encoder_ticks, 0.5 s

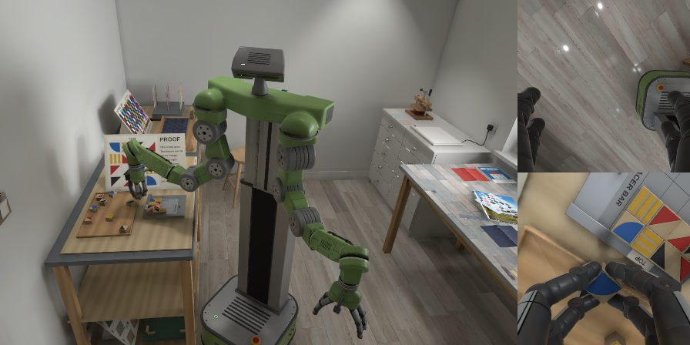R joints 75 -16 57 73 119 149 -32, 185 -573 79, 1 -1 -100, 24 97 -1, 3, tips 19 -9 145, 18 10 145, -18 10 146, -18 -11 146. L joints 52 -12 77 48 118 150 156, 346 532 141, 0 0 -100, 0 -100 0, 126, tips 18 74 147, 18 -74 147, -18 -74 147, -18 74 147. Torso joints 719. Base. Camera 1140 673 1094, -74 -44 -50, -53 84 5
2898,1871,2693,2876,3405,3744,1689,3,19,-9,145,18,10,145,-18,10,146,-18,-11,146,2634,1912,2926,2600,3387,3760,3826,126,18,74,147,18,-74,147,-18,-74,147,-18,74,147,719,0,0,2048

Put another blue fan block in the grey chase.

2923,1507,2772,3144,3410,3732,1602,0,19,-1,142,18,-2,140,-18,-3,140,-18,2,140,2634,1914,2911,2608,3396,3750,3835,126,18,74,147,18,-74,147,-18,-74,147,-18,74,147,725,0,0,2048
